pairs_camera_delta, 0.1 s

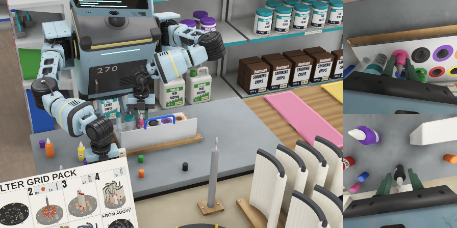R -243 222 1644, -2 83 56, 94 -18 30, 45. L -125 33 1924, -2 89 46, 100 1 2, 27. Base. Camera 1142, 2 -83 -55

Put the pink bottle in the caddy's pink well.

R: position x=+0 y=+0 z=+0 grip=-6 | L: position x=+0 y=+0 z=+0 rotation rx=+0.1 ry=+0.0 rz=+0.0 grip=-5
